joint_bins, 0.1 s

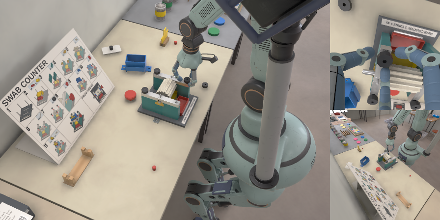R joints 19 -4 140 6 34 -97, 250 -89 122, 0 0 -100, 28 96 0, 37, tips 0 -27 146, 23 13 146, -23 14 146. Torso joints 208. Base. Camera 1 784 1013, 23 -60 -77, -92 -39 2

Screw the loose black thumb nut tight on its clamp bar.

127 128 129 126 127 86 67 128 128 128 128 128 128 128 128 128 128 128 128 128
